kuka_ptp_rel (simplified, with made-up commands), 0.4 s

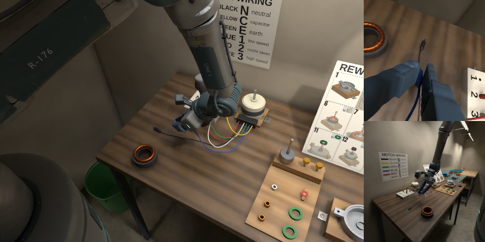R joints 13 64 98 58 49 16, 546 41 916, -3 66 -75, 99 14 8, 9. Torso joints 383. Camera 126 -402 1557, 48 50 -72, 65 -75 -8

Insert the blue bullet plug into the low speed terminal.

PTP_REL {A1 -9.89, A2 -4.63, A3 -2.77, A4 -12.87, A5 -12.95, A6 21.73}
GRIP(0.5)
